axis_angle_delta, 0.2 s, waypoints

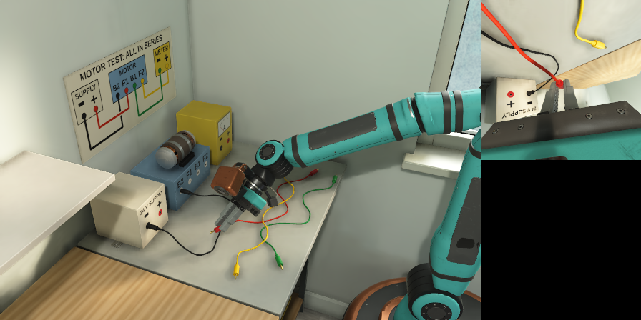R 636 191 84, 44 64 -63, -82 57 1, 12. Camera 270 1042 854, 29 -80 -52, -94 -34 0

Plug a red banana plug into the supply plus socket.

position: 2.5 -0.2 0.2; rotation: -0.03 -0.05 -1.00 11.5; gripper: 0.0
